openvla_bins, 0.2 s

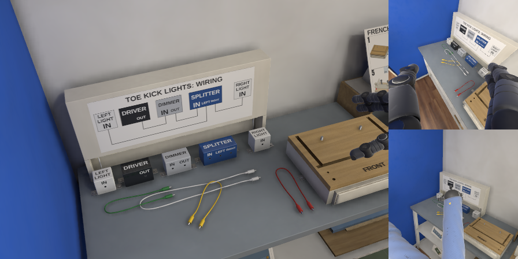R 399 -8 890, -76 23 61, 34 -67 66, 152, tips 0 -92 177, 15 90 178, -15 90 178. Base. Camera 1030, -6 -78 -63

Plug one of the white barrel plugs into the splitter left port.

128 128 128 128 128 128 255 128 128 128 128 128 128 128 128 128 128 128 128
